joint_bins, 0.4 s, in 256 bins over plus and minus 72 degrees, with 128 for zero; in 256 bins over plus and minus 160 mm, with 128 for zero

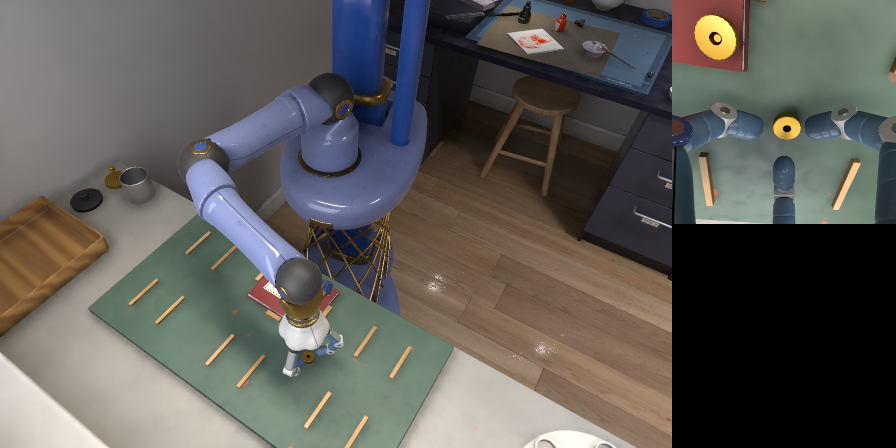R joints 32 88 87 95 93 -87 -170, 543 123 38, -1 1 -100, 61 79 0, 36, tips 0 -26 133, 22 13 132, -23 13 133. Torso joints 514. Base. Camera 965 325 949, -63 -21 -75, -33 95 0

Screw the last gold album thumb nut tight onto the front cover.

128 128 128 128 128 128 126 66 128 128 128 128 128 128 128 128 128 128 128 128 128
